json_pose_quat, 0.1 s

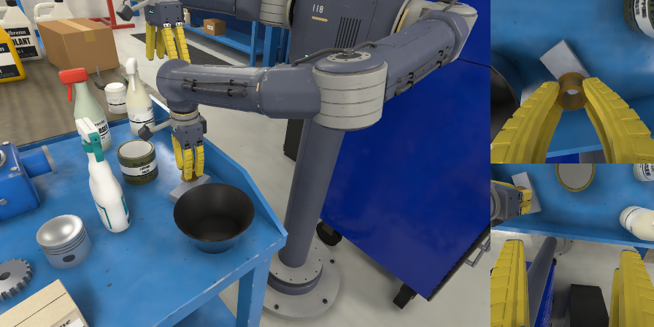R 450 -275 1155, 0 0 -100, -16 -99 0, 110. L 525 -127 935, -1 0 -100, -33 -94 0, 27. Camera 899 346 1406, -63 -49 -60, -64 76 5
{"right": {"position": [0.450, -0.275, 1.155], "rotation": [0.000, -0.997, 0.081, 0.000], "gripper": 0.110}, "left": {"position": [0.525, -0.127, 0.935], "rotation": [0.002, -0.986, 0.169, 0.005], "gripper": 0.027}}

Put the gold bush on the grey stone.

{"right": {"position": [0.450, -0.276, 1.155]}, "left": {"position": [0.525, -0.127, 0.928], "rotation": [0.000, -0.986, 0.169, 0.003], "gripper": 0.002}}
